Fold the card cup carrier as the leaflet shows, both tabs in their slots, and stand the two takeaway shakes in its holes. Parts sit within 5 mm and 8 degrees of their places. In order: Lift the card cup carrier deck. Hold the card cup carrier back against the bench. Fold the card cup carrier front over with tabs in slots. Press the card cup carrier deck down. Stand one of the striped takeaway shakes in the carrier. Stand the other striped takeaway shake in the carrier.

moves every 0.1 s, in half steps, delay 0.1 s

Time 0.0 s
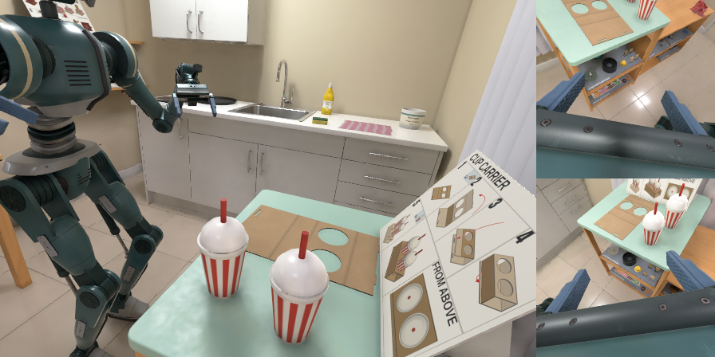C523 R405528358580553527538489408110e312552359 L443545488534557425409501459110e387570562

hold
B501501499
B504504496
B508509492
B512513488
B516517485
B520521481
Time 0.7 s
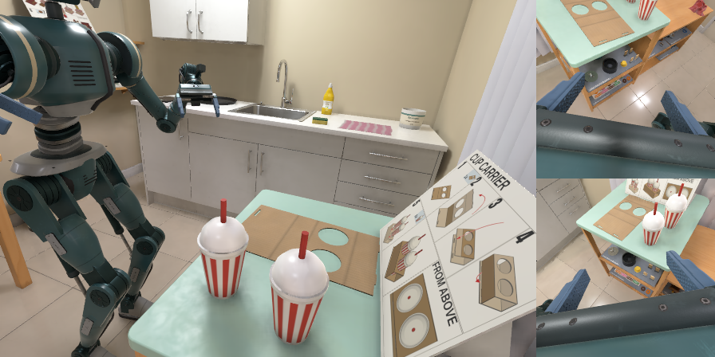C523 R406528359581553525536489407110e313552363 L447545489532557425408501461110e392570564

B523524478
B526527475
B529530472
B531533470
B533534468
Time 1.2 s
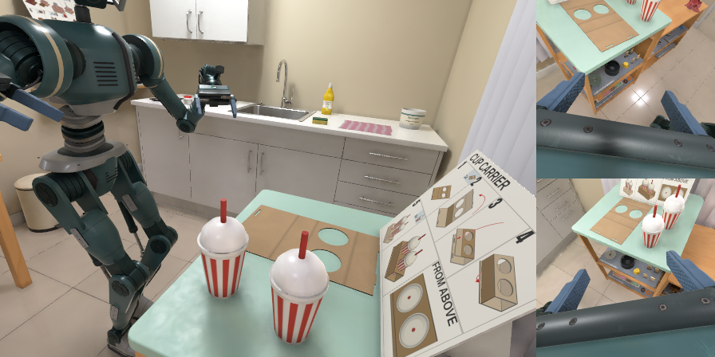C523 R411528366583553517527489404110e320552381 L464545491525557422405501470110e420570572

B535536467
B536537466
B537537465
B537537465
B536537465
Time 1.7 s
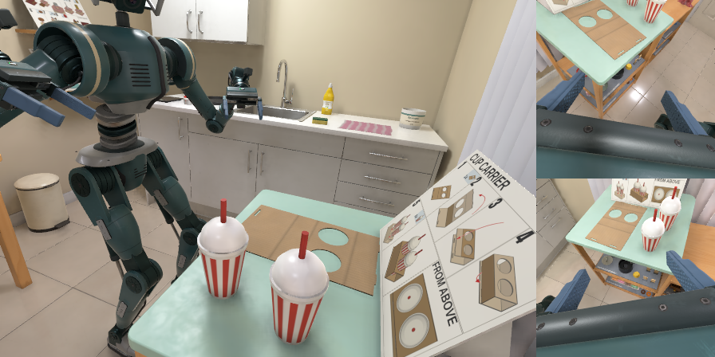C523 R419527375584553507514489402110e330552401 L487545493515557419402501482110e454570578

B535537466
B534535467
B533534469
B530531471
B527528474
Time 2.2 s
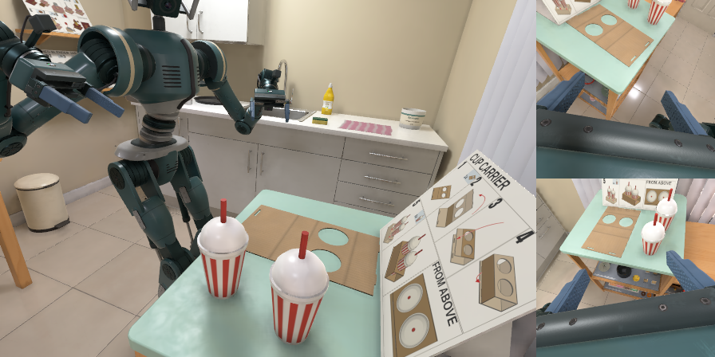C523 R428528382585553496502489401110e342552419 L510545491505557418400501495110e486570580

B524525477
B521522480
B518519482
B514515486
B510511490
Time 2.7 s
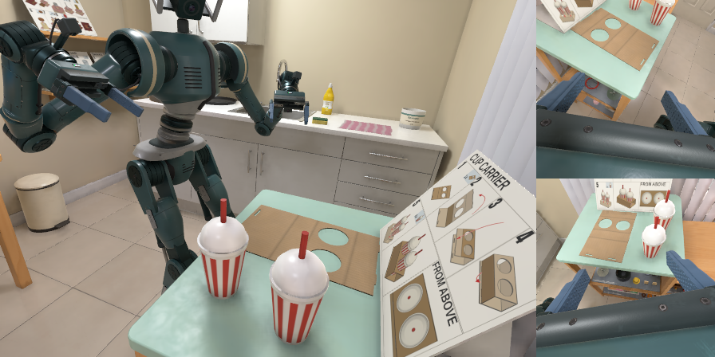C523 R433528386584553490494489401110e350552429 L524545488498557418400501502110e506570578

B506507494
hold
hold
hold
hold
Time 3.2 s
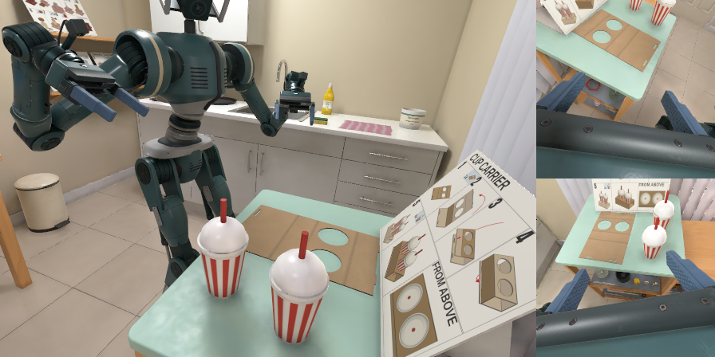C523 R434528387584553488493489401110e352552430 L526545487497557418400501504110e509570578

hold
R500502500 L500502500
R500510500e500510500 L500510500e500510500
R500526500e500526500 L500526500e500526500
R500542500e501540502 L500542500e498540501
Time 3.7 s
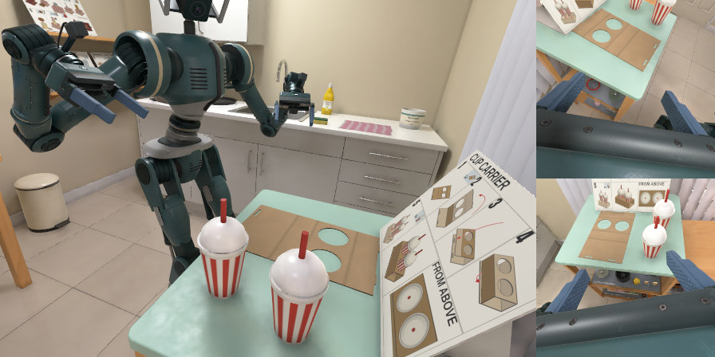C523 R434530387584553488493489401110e352555430 L526548487497557418400501504110e508573578

R500552500e500548506 L500552500e493546504
R500550500e499546504 L500550500e495544504
R500546500e501544502 L500546500e497544503
R500540500e500542500 L500542500e500542500
R500538500e499540498 L500540500e502540499
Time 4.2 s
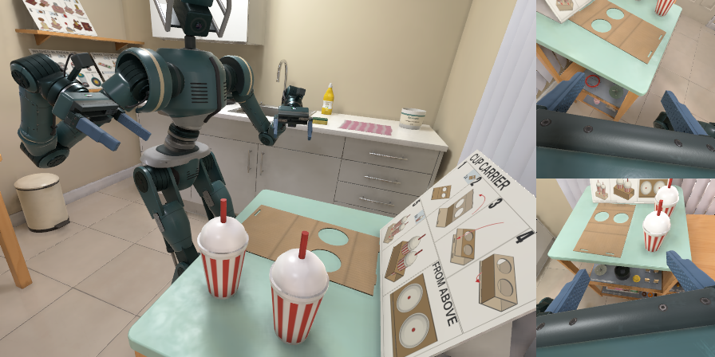C523 R434542387584553488493489401110e352565431 L526560487497557418400501504110e507582579

R500534500e500538494 L500534500e505540496
R500524500e499530490 L500522500e510532493
hold
hold
hold
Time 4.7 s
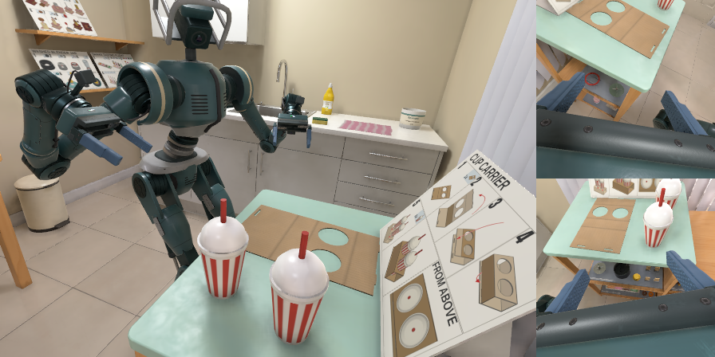C523 R434548387584553488493489401110e352573430 L526566487497557418400501504110e509591578

hold
hold
Re508508498
Re527522491
Re541534485
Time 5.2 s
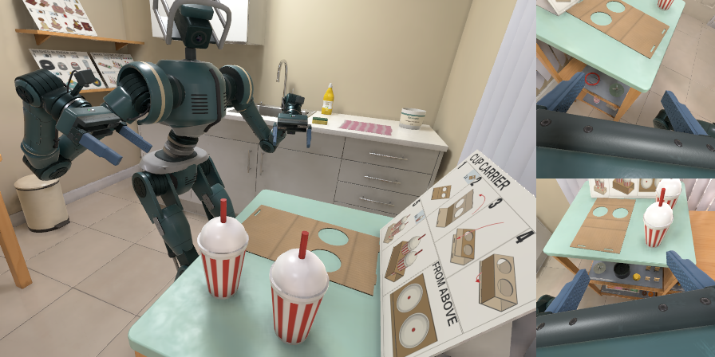C523 R434548387584553488493489401110e352573430 L526566487497557418400501504110e509591578

Re549536482
Re553534481
Re553530481
R500498500e555528480
Re557524482
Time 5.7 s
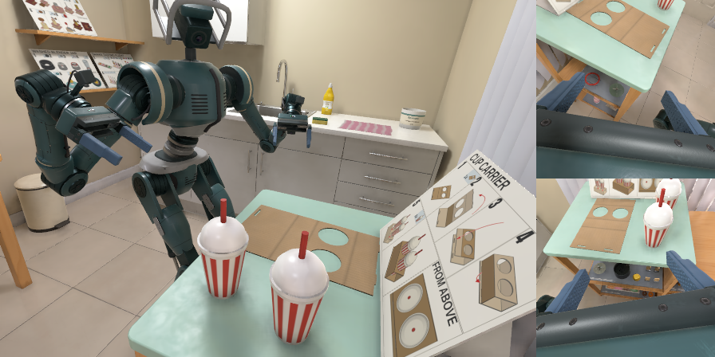C523 R434548387584553488493489401110e368584424 L526566487497557418400501504110e509591578

Re560522483
R511502501501502502460e557518482 L503500495501500502460
R534506502501504504460e544510481 L506502487501502510460
R560508504504506507460e522496478 L512502477504504518460
R585510504506508511460e508482472 L516500465505506523460
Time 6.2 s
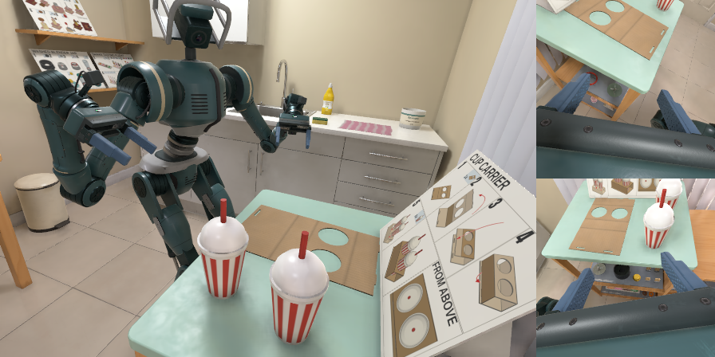C523 R439549387583555487491490401091e380588421 L527566485494558418400496505092e510591577

R601514505506510513468e506470460 L522498457507508527460
R607514506506512513500e511462450 L523500455508508531460
R607514506506512513500e519452441 L523500453506508532465
R607514506506512513500e530444438 L523498453506508532500
R607514506506512513500e545442437 L523498455506508532500
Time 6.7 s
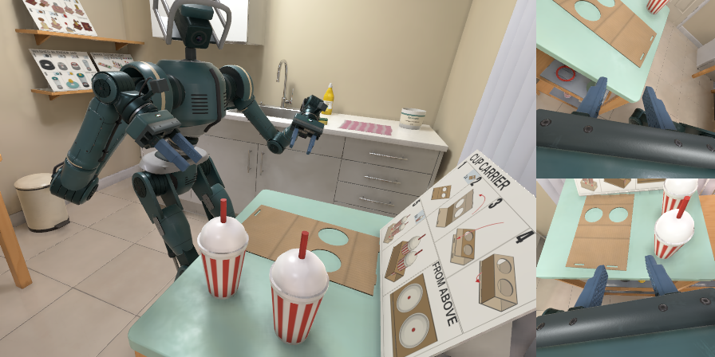C523 R466552389574566484483495402055e383579409 L533566474472557423406469511047e518587563

R607514506506512513500e568448443 L525498454508506531500
R607514506506512513500e591464456 L523498455508506531500
R606514504506512511500e611478473 L523496455506508532500
R607514506508512512500 L525496454506508532500
R607514507508512512500 L525496454507506529500
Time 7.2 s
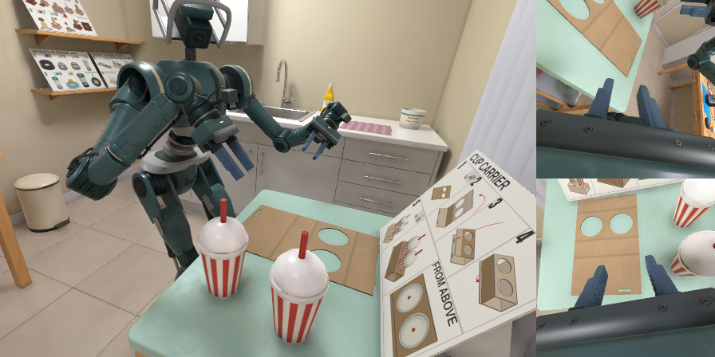C523 R495556390563575480473498404055e403567396 L539565461450550429420441515035e524580548

R607512507506512513500 L525494454507506529500
R609514507506512513500 L525496454506508532500
R607518506506512513500 L525498454506508532500
R605524506506512511500e588462520 L525498454508506531500
R595540503505510509500e566464517 L514506453507504527500
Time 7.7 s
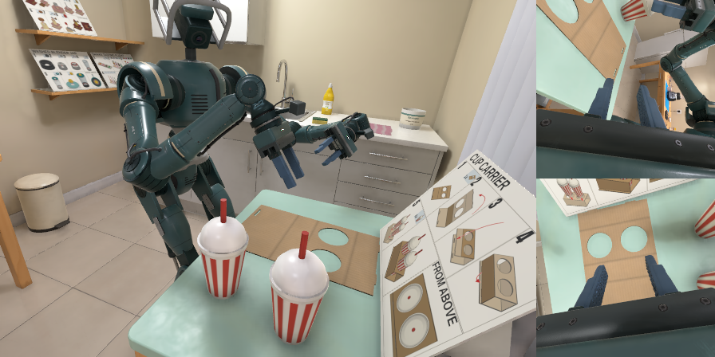C523 R526561392549585479461500408055e438559400 L547563448430535438445418516035e529563529

R578566496504506507500 L496530447505504523500
R558586492503504503500 L480550450505504515500
R537588490 L470552459
R521576493 L472544473
R511556496 L478532484500498500500
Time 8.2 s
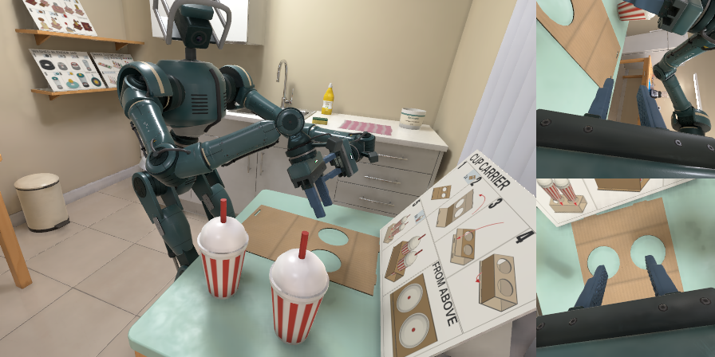C523 R540580391545587479458500409055e445561404 L542573436424528441455412516035e526557518

R507534496 L489520491
hold
hold
hold
R500500500 L500502500
Re494484487
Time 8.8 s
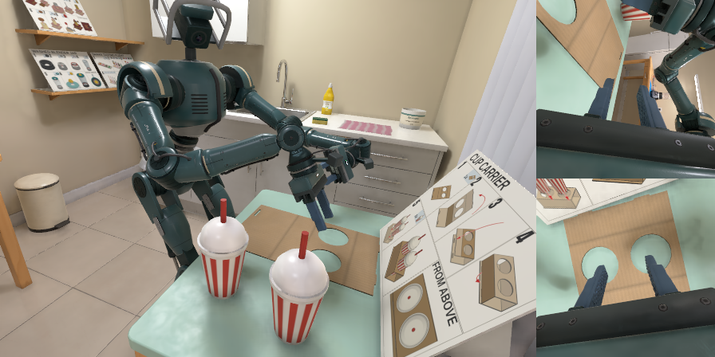C523 R541584390546587479458500409055e445562405 L540576435425528440455412515035e525558518

Re490468476
Re490464474
Re493466479
hold
R499500498
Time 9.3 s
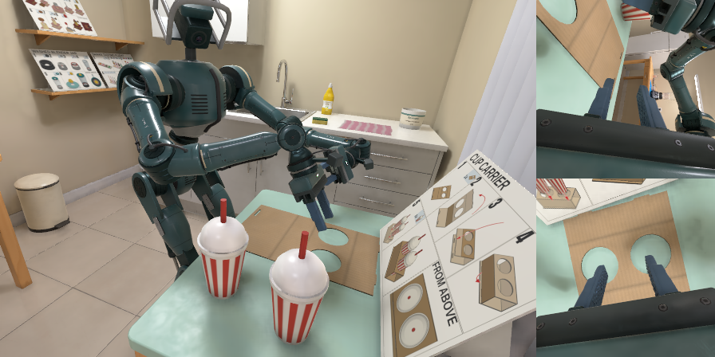C523 R541585391545587479458500409055e443556400 L540576435425528440456412515035e525559518

hold
hold
R507520502500498500500 L502498499
R513538502 L504496501
R518550503498498501500 L506496500
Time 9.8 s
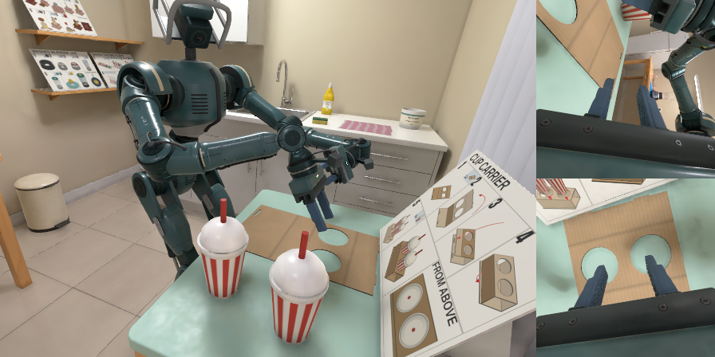C523 R541587391546587480459500409055e443556401 L540576435425528440456412515035e526558518

R517548501498498501500 L506496500500498500500
R513540500 L506496498
R506530500 L506498500
R503522501 L504496499
R502520499 L502498499
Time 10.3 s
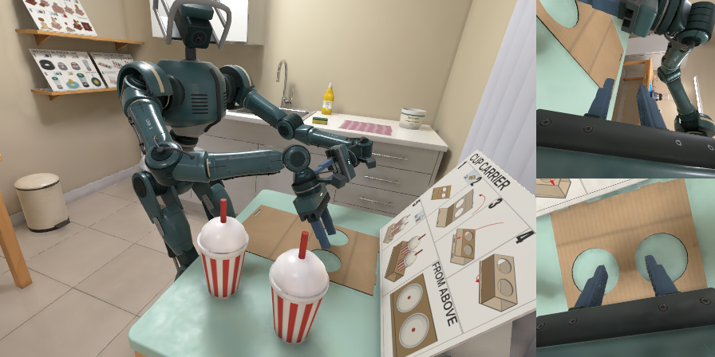C523 R545597391545587479459500409055e445559403 L542575435425528439455412515035e526556518

R502518499 L504498499
R502516499
R500510500
hold
hold
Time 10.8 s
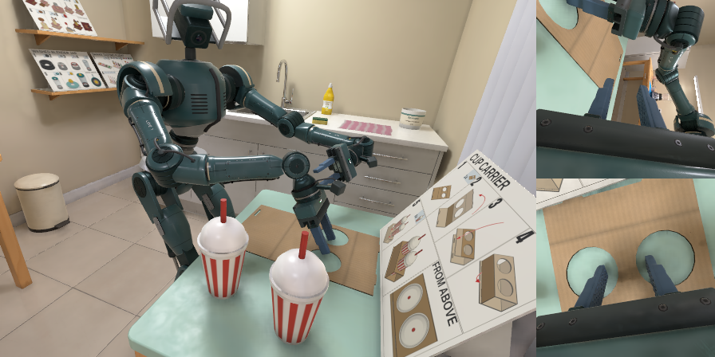C523 R545601391546586479460500409055e445560404 L542574435425528439455412515035e526554517

R500508500501500502469
hold
hold
L502500499
hold
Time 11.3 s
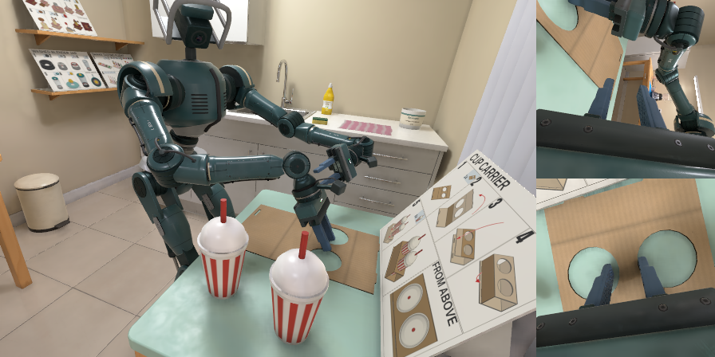C523 R546601392546586481460501408029e445560404 L543574435425528439455412515035e527554517

hold
hold
R496508495498500501494
hold
hold
hold
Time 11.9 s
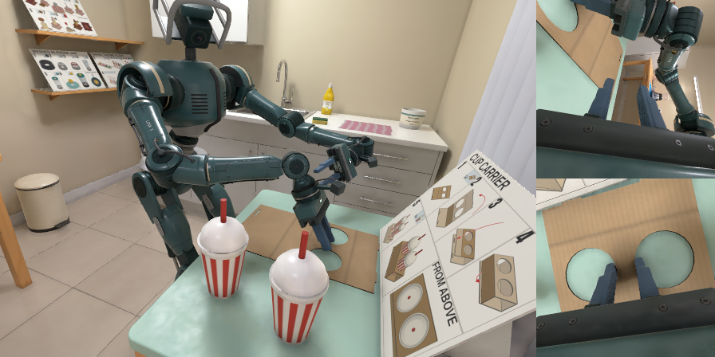C523 R545601391547586480460501408028e445560404 L543574435425528439455412515035e527554517

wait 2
R493496498
R487484500497500499500
R489464506495500491500
R492452509493498483500
R496442514491496480500
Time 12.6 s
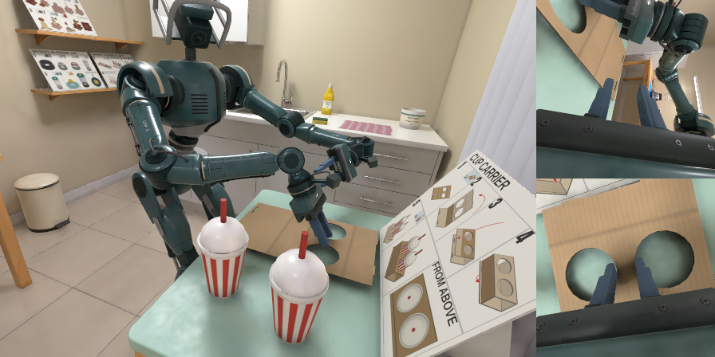C523 R543596392550584478460500408028e442560402 L543574435425528439455412515035e527554517

R499438515490494476500
R499432517488492470500
R498426520487492466500
R496430520488492468500
R493440519491492471500
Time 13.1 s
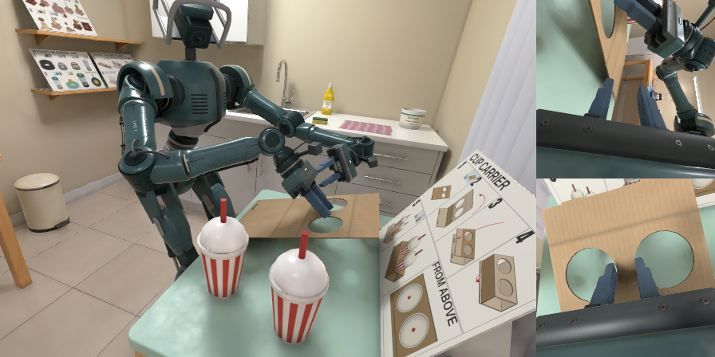C523 R542576397573563473466500406028e431561397 L543574435425528439455412515035e527554517

R496454514493492479500
R497470509496494487500
hold
R498496501499500498500
hold
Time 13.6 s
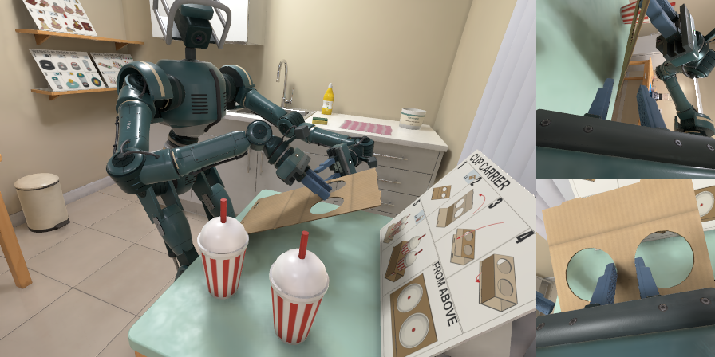C523 R541569399581553474470500405028e427561396 L543574435425528439455412515035e527554517

R500500500
L497502497
L484506484
L470512472498502501500
L463516464
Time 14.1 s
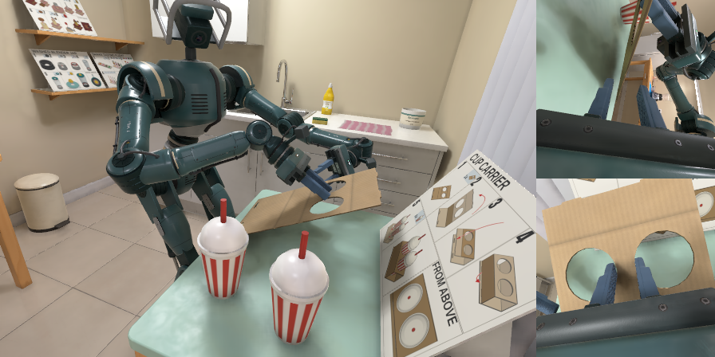C523 R541569399581553474470500405028e427561396 L541575433425527439456412515035e526554516

L463514464
L464514467
L468512472500502500500
L474510479
L477506482
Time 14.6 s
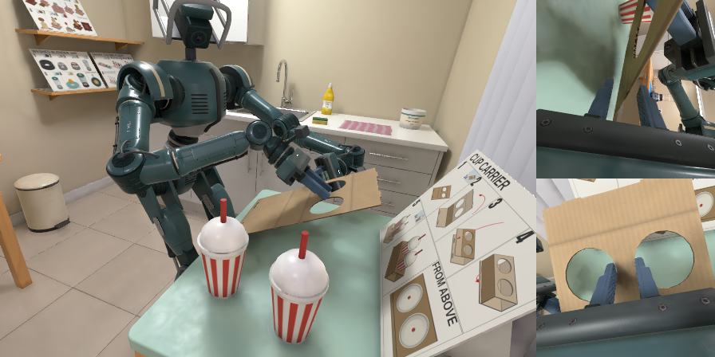C523 R541569399581553474470500405028e427561396 L531579424424527441456412516035e521555511

L487506492
hold
L502500499
L502498499500500500475
hold
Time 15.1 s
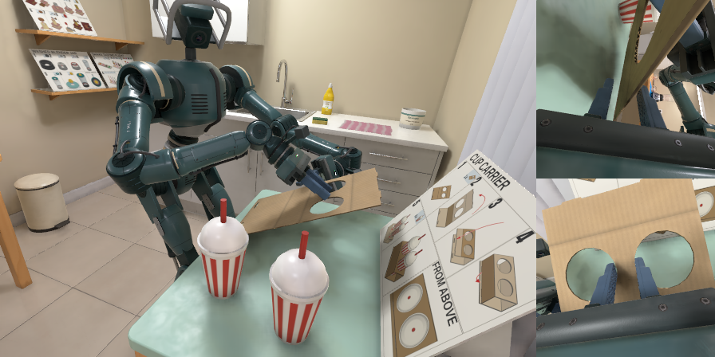C523 R541569399581553474470500405028e427561396 L529580423424527440456412516035e520556510

hold
hold
hold
hold
R500500500500500500512 L500500500500500500491
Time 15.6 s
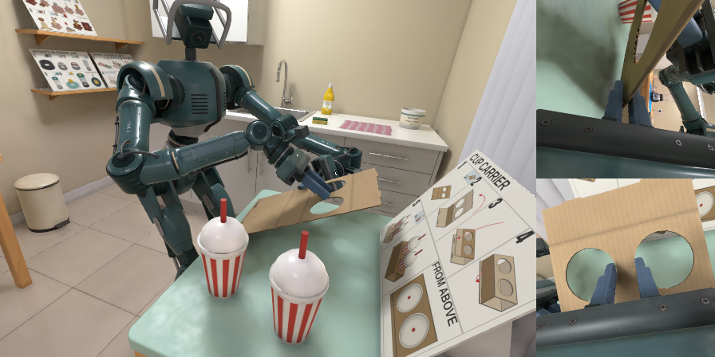C523 R541569399581553474470500405028e427561396 L529580423424527441456412516009e520556510

hold
hold
hold
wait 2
R487480504500500500505
R473458509500498500515
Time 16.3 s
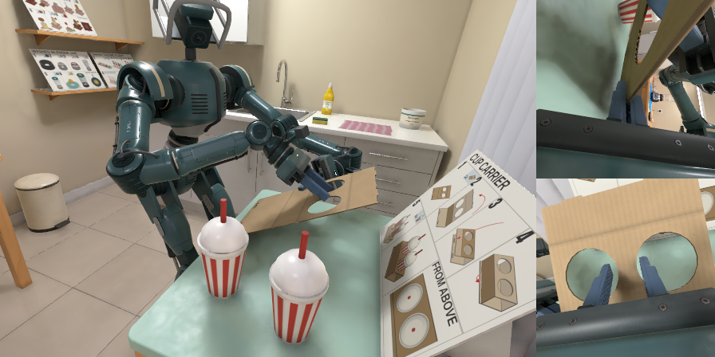C523 R541569399581553474470500405040e427561396 L529580423424527441456412516003e520556510

R465438515498492501500
R465430522496482501500
R475436521496472501500 L502504499498498492500
R485448519494464502500 L504508499495498485500
R490456520494462500500 L508512498490500476500
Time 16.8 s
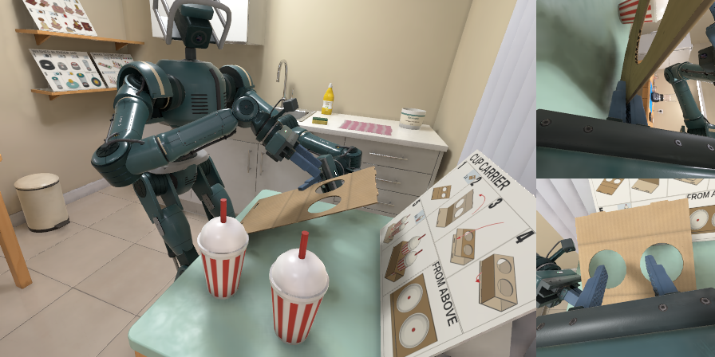C523 R534554403583553483482497402055e422555392 L529580422425528440454413516003e520557511

R490458520494462500500 L510514497488500470500
R490458520494462502500 L510514497489500466500
R490458520492462502500 L510516497488498464500e493534519
R492460520494462502500 L510516497486498463500
R492464520494460502500 L508518498486498463500
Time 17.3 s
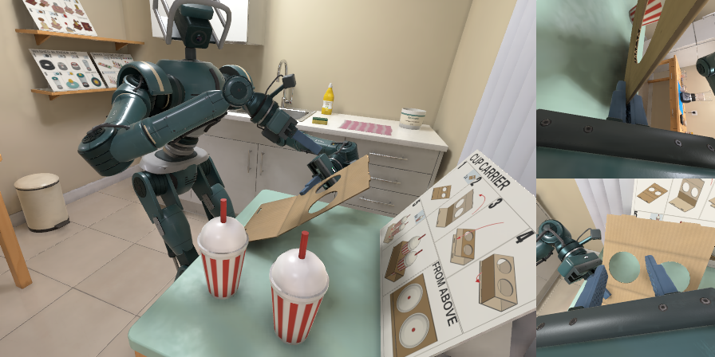C523 R530541409584553512520490403055e419546389 L531584422436543436431432524003e519565516

R496474520494460502500 L507520496488498462500
R499482517492462501500 L507518496488498462500
R502490514492462501500 L505518496488500462500
R503496516494462502500 L504520499488500462500
R504500513494462502500 L504520499486500463500
